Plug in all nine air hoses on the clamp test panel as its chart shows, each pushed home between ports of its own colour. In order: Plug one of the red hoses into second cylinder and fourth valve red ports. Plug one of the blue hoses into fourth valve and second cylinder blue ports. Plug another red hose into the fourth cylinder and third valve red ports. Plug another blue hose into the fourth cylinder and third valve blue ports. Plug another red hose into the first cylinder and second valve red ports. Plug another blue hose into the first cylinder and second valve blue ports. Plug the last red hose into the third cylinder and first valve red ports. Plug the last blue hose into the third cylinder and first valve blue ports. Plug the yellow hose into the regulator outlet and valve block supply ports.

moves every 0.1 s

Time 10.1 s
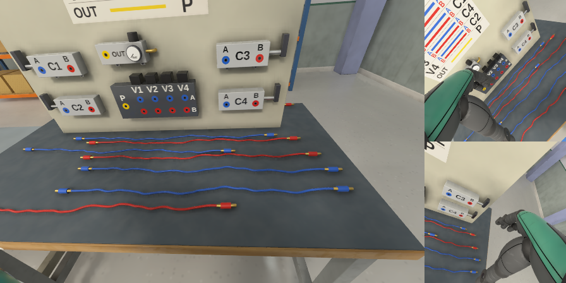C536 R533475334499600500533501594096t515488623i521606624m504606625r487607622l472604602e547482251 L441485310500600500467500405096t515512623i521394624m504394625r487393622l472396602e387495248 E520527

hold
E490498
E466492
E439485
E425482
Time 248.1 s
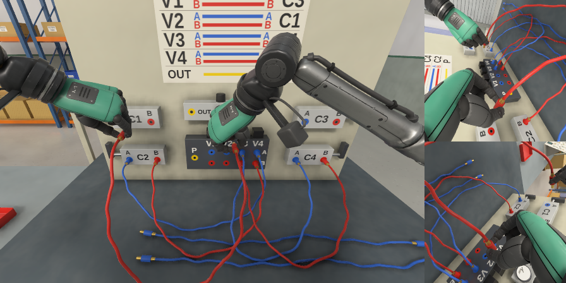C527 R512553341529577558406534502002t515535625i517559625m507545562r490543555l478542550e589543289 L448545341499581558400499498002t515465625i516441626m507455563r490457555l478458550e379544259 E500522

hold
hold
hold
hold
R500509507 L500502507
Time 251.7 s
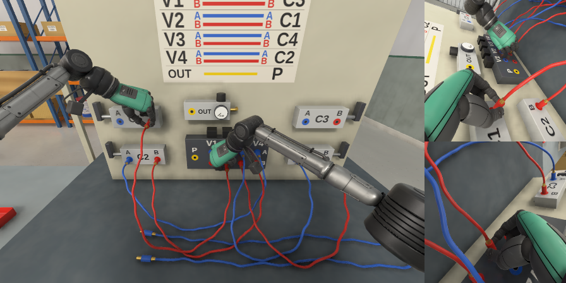C527 R511596380525578557406533496001t516536624i516559625m507545562r490543555l478542551e574558293 L448554380498586552400500495001t514464624i516441626m506455563r490457555l478458550e402544284 E500522

hold
hold
Rt500517494l501500500
hold
L500500500
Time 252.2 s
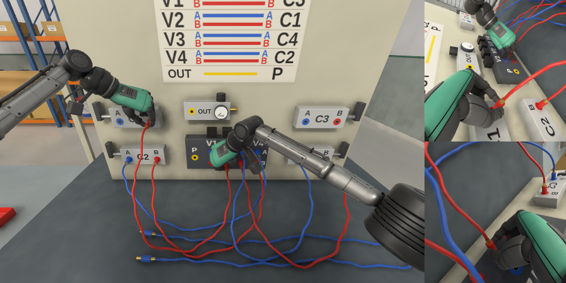C527 R511596380525578557406533496001t515536624i516559625m507545562r490543555l478542551e574558293 L448554380498586552400500495001t515464624i516441626m506455563r490457555l478458550e402544284 E500522

R500500501 L501500502
R500500503e498495502 L501500504
R500499505 L500500505
R500499505 L500500505
R500500504 L500500504
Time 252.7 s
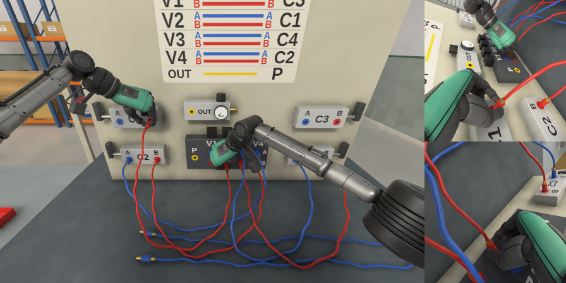C527 R511596382525578557406533496001t515536624i516559625m507545562r490543555l478542551e573557294 L448555382498586551400500495001t515464624i516441626m506455563r490457555l478458550e404543286 E500522

L500499502
Rt501520492i504479491 Lt503480492i504520492
Rt502524490i505475489 Lt502482493i503518493
Rt502527488i505472486 Lt502480493i503520492
Rt502530486i505470484 Lt502483494i502518493
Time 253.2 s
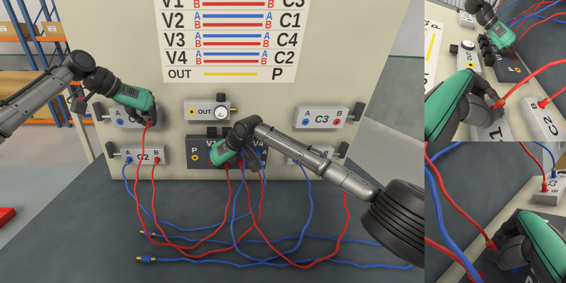C527 R511596382525578557406533496001t515536624i516559625m507545562r490543555l478542551e573557294 L448554382498586552400500496001t515464624i516441626m506455563r490457555l478458550e404543286 E500522

Rt503534484i507467482 Lt503479492i504522491
Rt503535482i506466480 Lt503477491
Lt502482494i502518493
hold
L500500501499501500500
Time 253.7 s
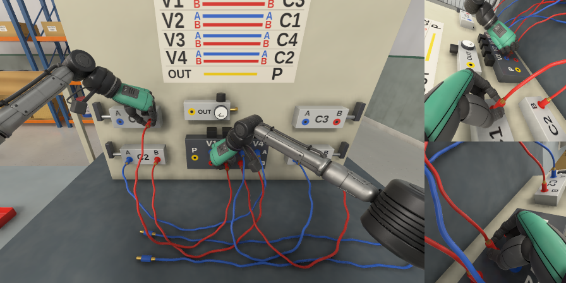C527 R511596382525578557406533496000t515536624i516559625m507545562r490543555l478542551e573557294 L448554382498586552400500495001t515464624i518441626m506455563r490457555l478458550e404543286 E500522

R500500503499501500500 L499500503499504501500
R501500505498501500500 L498500504499506500500
R501500506 L498501505t502479492i502521491
R501501507 L500501506t503476490i503524489
Lt503472488i503528487
